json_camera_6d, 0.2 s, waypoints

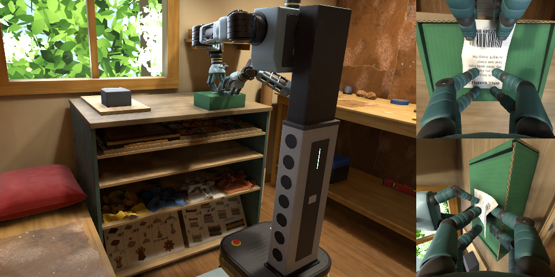R 101 -257 1617, -47 31 83, 31 93 -18, 14, tips 19 -14 131, 19 16 131, -19 14 131, -19 -14 131. L 52 -267 1691, 4 98 19, -83 13 -53, 20, tips 19 18 131, 19 -18 131, -19 -17 130, -19 15 130. Base. Camera 1180, 4 -96 -29
{"right": {"position": [0.101, -0.257, 1.617], "rotation": [0.826, -0.177, 0.535, 0.314, 0.933, -0.176], "gripper": 0.014, "thumb": [0.019, -0.014, 0.131], "index": [0.019, 0.016, 0.131], "middle": [-0.019, 0.014, 0.131], "ring": [-0.019, -0.014, 0.131]}, "left": {"position": [0.052, -0.267, 1.691], "rotation": [0.550, 0.138, -0.824, -0.834, 0.133, -0.535], "gripper": 0.020, "thumb": [0.019, 0.018, 0.131], "index": [0.019, -0.018, 0.131], "middle": [-0.019, -0.017, 0.130], "ring": [-0.019, 0.015, 0.130]}, "base": [0.000, 0.000, 0.000]}

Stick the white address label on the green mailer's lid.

{"right": {"position": [0.116, -0.249, 1.595], "rotation": [0.826, -0.154, 0.542, 0.283, 0.945, -0.162], "gripper": 0.014, "thumb": [0.019, -0.015, 0.131], "index": [0.019, 0.015, 0.130], "middle": [-0.019, 0.014, 0.131], "ring": [-0.019, -0.014, 0.131]}, "left": {"position": [0.051, -0.262, 1.691], "rotation": [0.551, 0.130, -0.824, -0.833, 0.131, -0.537], "gripper": 0.020, "thumb": [0.019, 0.019, 0.130], "index": [0.019, -0.018, 0.131], "middle": [-0.019, -0.019, 0.132], "ring": [-0.019, 0.019, 0.132]}, "base": [0.000, 0.000, 0.000]}
